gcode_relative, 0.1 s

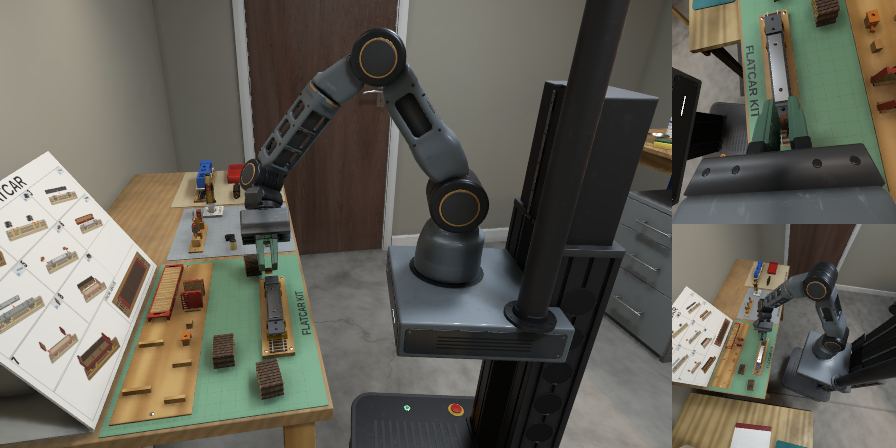R 429 108 65, -18 75 -64, 97 22 0, 13. Base. Camera 274 815 477, 3 -91 -42, -100 -4 1

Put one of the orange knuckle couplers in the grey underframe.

G91 G1 X-0.5 Y-0.7 Z-0.5 A0.0 B0.0 C0.0 S6.8
